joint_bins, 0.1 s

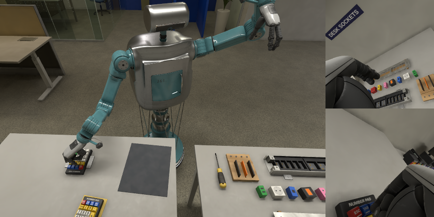R joints 8 28 22 110 -13 -96 53, 383 -576 53, 3 -15 -99, 22 -96 15, 0, tips 21 44 80, 17 50 125, 6 44 75. L joints 134 55 -66 94 93 -115 40, 398 319 529, 0 0 -100, -100 0 0, 96, tips 15 12 123, 21 -106 124, 4 -106 125. Torso joints 353. Base. Camera 939 -332 819, -69 26 -68, 35 94 0

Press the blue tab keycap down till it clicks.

124 131 144 135 141 117 118 0 128 128 128 128 126 128 128 128 128 128 128 128 128 128 128 128 255 128 128 128 128 128 128 128 128 128 128 128 128 128
